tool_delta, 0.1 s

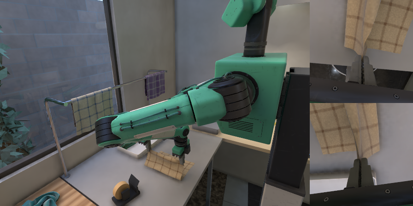R -69 625 900, 7 99 9, -57 11 -81, 2. L 115 624 768, 7 99 8, 57 -10 81, 2. Base. Camera 730, -2 34 94, 100 5 0

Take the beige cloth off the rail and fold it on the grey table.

R500481516507500500498 L500520516493500500498 B500500500
